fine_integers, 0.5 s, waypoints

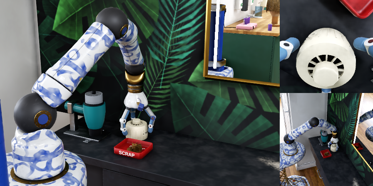R 557 -77 885, 1 -1 -100, -10 100 -1, 93, tips 0 -54 146, 47 27 146, -47 27 146. Base. Camera -781 -666 1481, 88 38 -30, 39 -92 0
55748,-7720,88537,-1502,31310,-217,9282,0,-5408,14607,4720,2738,14625,-4727,2729,14645,0,0,0

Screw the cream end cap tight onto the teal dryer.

55692,-7705,88100,-1496,31300,-225,6372,0,-3366,14425,2186,1281,14183,-2168,1249,14202,11,7,2
